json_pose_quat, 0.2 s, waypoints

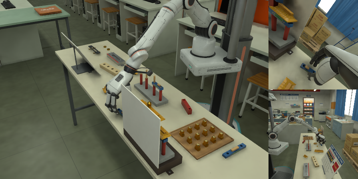R 691 442 38, 0 0 -100, 90 43 0, 34, tips 21 39 177, 34 94 178, 9 94 178, -14 57 94, -30 55 85. Base. Camera 788 1483 781, -14 -84 -52, -98 18 -2
{"arm": {"position": [0.691, 0.442, 0.038], "rotation": [0.002, -0.533, -0.846, 0.001], "gripper": 0.034, "thumb": [0.021, 0.039, 0.177], "index": [0.034, 0.094, 0.178], "middle": [0.009, 0.094, 0.178], "ring": [-0.014, 0.057, 0.094], "little": [-0.030, 0.055, 0.085]}, "base": [0.000, 0.000, 0.000]}

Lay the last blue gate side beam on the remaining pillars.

{"arm": {"position": [0.691, 0.442, 0.023], "rotation": [0.002, -0.534, -0.846, 0.001], "index": [0.034, 0.095, 0.178]}}
